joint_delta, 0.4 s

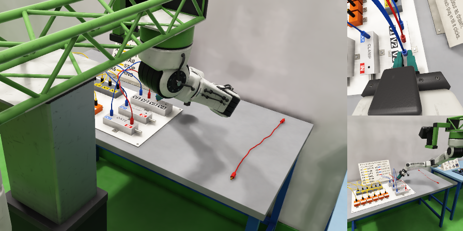R joints 21 57 -88 80 87 -47 -42, 876 324 923, 1 73 -69, 100 0 0, 15. Torso joints 549. Base. Camera -507 -481 1813, 75 39 -53, 51 -86 8

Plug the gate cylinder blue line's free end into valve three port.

R495494501487502500490485 B500500500
